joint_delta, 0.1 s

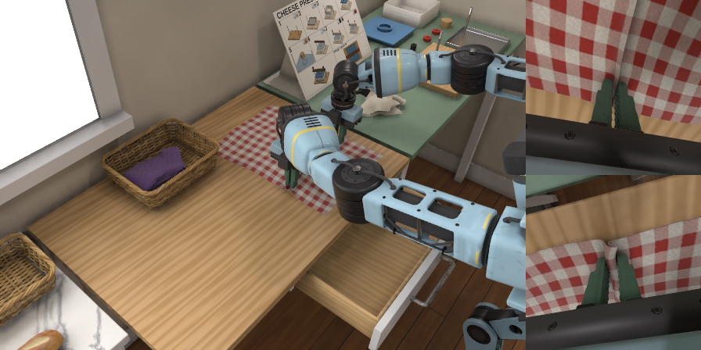R joints 110 9 -101 39 -84 77 -59, 666 -146 813, 0 0 -100, -100 1 0, 12. L joints 104 4 -84 39 77 -84 -53, 656 95 814, 0 0 -100, -100 -2 0, 6. Torso joints 403. Base. Camera 121 850 1687, 47 -56 -68, -77 -64 0

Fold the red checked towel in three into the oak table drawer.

R507507500516500504508494 L505506503513501493505499 B500500500
